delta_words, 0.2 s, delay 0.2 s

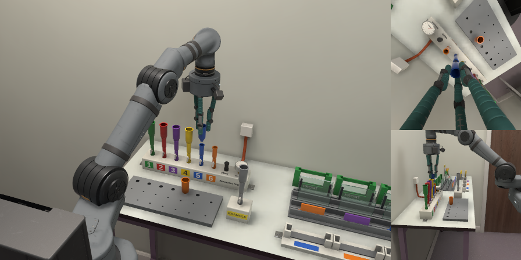R 37 615 1080, -1 100 0, -31 0 -95, 26. Base. Camera 1641, 1 50 87, 100 -2 0

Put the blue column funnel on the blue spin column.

R right 1 down 11 near 2 tipaway 0 close 13
